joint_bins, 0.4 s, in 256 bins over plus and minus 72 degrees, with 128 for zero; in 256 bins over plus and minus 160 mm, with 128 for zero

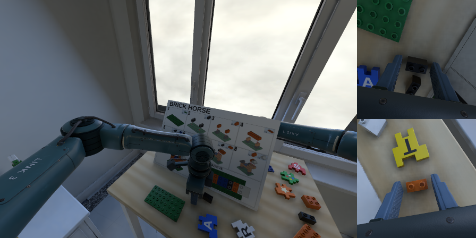R joints 92 44 -107 76 -75 47 -19, 621 -228 20, 36 35 -87, 71 -71 0, 46. L joints 90 8 -97 100 89 -83 -15, 368 -46 19, 0 0 -100, 96 -29 0, 46. Torso joints 233. Base. Camera 120 4 448, 88 4 -48, 4 -100 0

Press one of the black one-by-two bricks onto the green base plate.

128 128 128 128 128 128 128 108 128 128 128 128 128 128 129 15 128 128 128 128
